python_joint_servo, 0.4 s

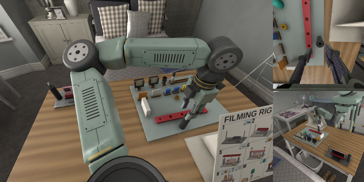R joints -17 110 71 124 63 94 -23, 453 -276 146, 0 1 -100, -100 -2 0, 41. Torso joints 601. Base. Head -12 46. Camera 234 -16 532, 68 -14 -72, -20 -98 0
arm.servo_j([-0.300, 1.917, 1.232, 2.172, 1.096, 1.643, -0.397])
arm.gripper.move(0.041)
torso.move(0.601)
base.move(0.000, 0.000, 0.000)
head.move(-0.202, 0.798)

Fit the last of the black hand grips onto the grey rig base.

arm.servo_j([-0.258, 1.900, 1.256, 2.172, 1.126, 1.629, -0.429])
